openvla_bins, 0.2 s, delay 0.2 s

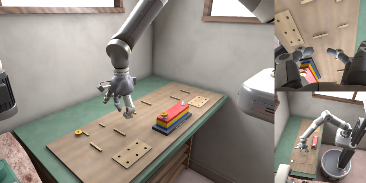R -62 93 801, 1 92 40, -51 -34 79, 39, tips 0 -32 158, 30 124 157, 0 30 160, -30 123 158. Base. Camera 516, 0 -92 -40

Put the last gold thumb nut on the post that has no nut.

90 131 126 128 128 128 67 128 128 128 128 128 128 128 128 128 128 128 128 128 128 128
